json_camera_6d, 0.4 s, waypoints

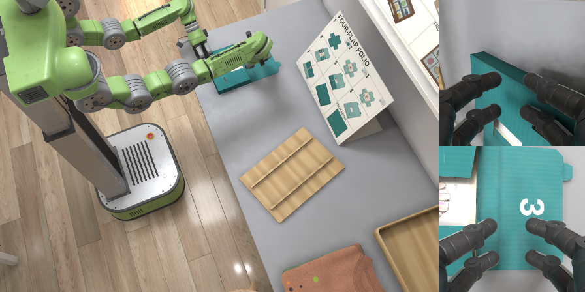R 150 -361 1741, 3 0 100, 90 -44 -3, 26, tips 19 -21 147, 18 21 146, -18 21 146, -18 -21 146. L -48 -352 1783, 39 85 35, -25 -27 93, 20, tips 18 18 146, 18 -18 147, -18 -18 146, -18 16 146. Base. Camera 1538, -7 -40 -91
{"right": {"position": [0.150, -0.361, 1.741], "rotation": [-0.436, -0.900, 0.014, 0.899, -0.437, -0.028], "gripper": 0.026, "thumb": [0.019, -0.021, 0.147], "index": [0.018, 0.021, 0.146], "middle": [-0.018, 0.021, 0.146], "ring": [-0.018, -0.021, 0.146]}, "left": {"position": [-0.048, -0.352, 1.783], "rotation": [-0.884, 0.454, -0.111, -0.254, -0.267, 0.930], "gripper": 0.020, "thumb": [0.018, 0.018, 0.146], "index": [0.018, -0.018, 0.147], "middle": [-0.018, -0.018, 0.146], "ring": [-0.018, 0.016, 0.146]}, "base": [0.000, 0.000, 0.000]}

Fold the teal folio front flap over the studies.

{"right": {"position": [0.187, -0.366, 1.746], "rotation": [0.039, -0.991, -0.130, 0.965, 0.071, -0.253], "gripper": 0.027, "thumb": [0.019, -0.021, 0.147], "index": [0.018, 0.022, 0.146], "middle": [-0.018, 0.021, 0.146], "ring": [-0.018, -0.021, 0.146]}, "left": {"position": [-0.050, -0.348, 1.791], "rotation": [-0.886, 0.445, -0.129, -0.263, -0.254, 0.931], "gripper": 0.020, "thumb": [0.018, 0.018, 0.146], "index": [0.018, -0.018, 0.146], "middle": [-0.018, -0.018, 0.146], "ring": [-0.018, 0.041, 0.149]}, "base": [0.000, 0.000, 0.000]}
